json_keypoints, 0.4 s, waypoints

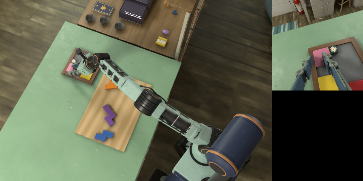R 827 62 910, 59 17 -79, 28 -96 1, 35. Base. Camera 37 650 2660, 23 -36 -90, -79 -61 4
{"arm": {"points": [755.8, 41.4, 1004.6, 819.3, 87.8, 909.9, 834.8, 35.2, 910.4]}, "base": [0.0, 0.0, 0.000]}

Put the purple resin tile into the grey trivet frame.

{"arm": {"points": [737.3, 53.4, 1025.3, 802.6, 111.8, 930.5, 818.4, 18.1, 931.3]}, "base": [-0.1, 0.0, 0.000]}
